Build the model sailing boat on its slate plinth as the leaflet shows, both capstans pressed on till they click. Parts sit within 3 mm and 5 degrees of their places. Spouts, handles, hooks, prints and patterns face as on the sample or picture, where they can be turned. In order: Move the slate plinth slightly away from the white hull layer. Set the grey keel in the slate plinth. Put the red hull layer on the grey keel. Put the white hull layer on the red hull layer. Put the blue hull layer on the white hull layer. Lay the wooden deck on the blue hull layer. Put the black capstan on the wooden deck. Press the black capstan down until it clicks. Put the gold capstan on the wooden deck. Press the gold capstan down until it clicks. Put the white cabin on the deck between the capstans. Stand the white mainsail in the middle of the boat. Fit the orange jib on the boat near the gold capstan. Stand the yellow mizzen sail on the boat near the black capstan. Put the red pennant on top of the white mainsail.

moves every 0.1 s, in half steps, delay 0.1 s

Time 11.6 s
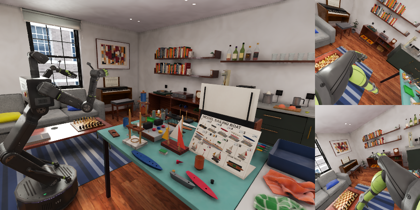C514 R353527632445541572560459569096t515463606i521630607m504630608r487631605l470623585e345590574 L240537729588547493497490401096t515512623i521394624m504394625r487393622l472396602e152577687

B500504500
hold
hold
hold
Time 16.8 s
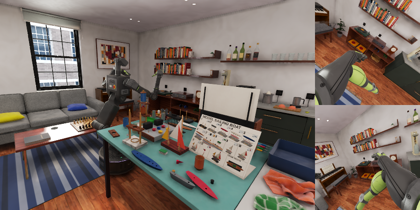C514 R494527782447541574562458567096t515463606i521630607m504630608r487631605l470623585e484590725 L384537882588547490494490401096t515512623i521394624m504394625r487393622l472396602e296578844

B509500500
B506500500
hold
hold
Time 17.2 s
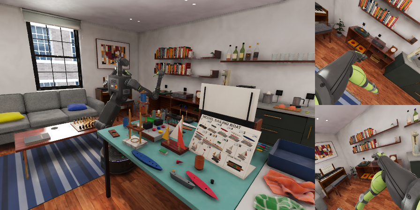C514 R497527785447541574562458567096t515463606i521630607m504630608r487631605l470623585e488590728 L387537885588547490494490401096t515512623i521394624m504394625r487393622l472396602e299578847

hold
hold
hold
R501508494498500498500t500502502i500497502m500498502r500498502l501498503 L496508503e529490520
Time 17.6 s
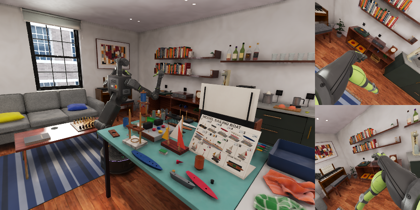C514 R497527785447541574562458567096t515463606i521630607m504630608r487631605l470623585e488590728 L387537885588547490494490401096t515512623i521394624m504394625r487393622l472396602e299578847

R509518482495502497500t500510508i500488510m500488510r500488510l502489511 Le529490520
R523534466489504494500t500512510l502489511
R535550454484504490500t500511508i500488509m500488509r500488509l501494506 L494504499
R544560445480504489500t500507505i500494504m500495504r500494504l501497503
